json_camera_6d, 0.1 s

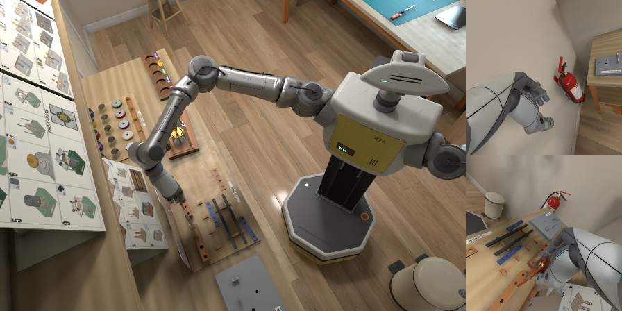R -208 156 1129, 8 52 85, 62 64 -45, 19, tips 14 25 134, 17 72 135, 7 48 69, -11 46 61. L 559 301 709, 8 52 85, 34 -82 46, 35, tips 14 -25 134, 26 -77 136, 7 -77 135, -11 -43 71. Base. Camera 2061, -8 -51 -85
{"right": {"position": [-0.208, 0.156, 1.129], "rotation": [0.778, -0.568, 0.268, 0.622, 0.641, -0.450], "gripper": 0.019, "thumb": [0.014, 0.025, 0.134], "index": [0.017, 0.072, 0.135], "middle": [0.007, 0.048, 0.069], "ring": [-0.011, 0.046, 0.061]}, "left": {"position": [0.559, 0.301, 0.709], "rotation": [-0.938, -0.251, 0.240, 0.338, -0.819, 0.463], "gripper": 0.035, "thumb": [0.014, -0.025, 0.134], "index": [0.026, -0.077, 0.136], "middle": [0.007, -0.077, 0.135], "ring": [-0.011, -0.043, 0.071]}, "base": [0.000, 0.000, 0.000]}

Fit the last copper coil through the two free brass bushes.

{"right": {"position": [-0.209, 0.151, 1.119], "rotation": [0.778, -0.568, 0.268, 0.623, 0.641, -0.449], "gripper": 0.004, "thumb": [0.014, 0.039, 0.131], "index": [0.018, 0.061, 0.133], "middle": [0.007, 0.049, 0.068], "ring": [-0.011, 0.047, 0.060]}, "left": {"position": [0.560, 0.301, 0.709], "rotation": [-0.938, -0.251, 0.239, 0.338, -0.819, 0.464], "gripper": 0.035, "thumb": [0.014, -0.025, 0.134], "index": [0.026, -0.076, 0.136], "middle": [0.007, -0.077, 0.135], "ring": [-0.011, -0.043, 0.071]}, "base": [0.000, 0.000, 0.000]}
